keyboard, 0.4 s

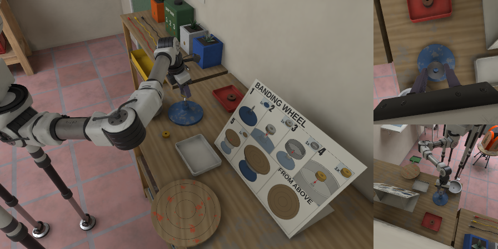R -9 634 829, 25 96 14, 50 -1 -87, 41. Base. Camera 766, 0 71 71, 100 0 0

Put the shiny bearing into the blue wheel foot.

> a1 f1 w6 q1 x40
